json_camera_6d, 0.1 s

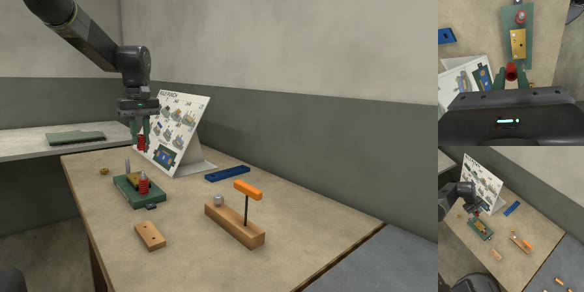R -234 -20 750, -2 96 28, -82 15 -56, 23. Base. Camera 342, 2 -96 -28
{"arm": {"position": [-0.234, -0.020, 0.750], "rotation": [0.575, 0.237, -0.783, -0.818, 0.145, -0.556], "gripper": 0.023}, "base": [0.000, 0.000, 0.000]}

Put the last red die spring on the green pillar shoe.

{"arm": {"position": [-0.274, -0.018, 0.758], "rotation": [0.587, 0.237, -0.774, -0.809, 0.142, -0.570], "gripper": 0.000}, "base": [0.000, 0.000, 0.000]}
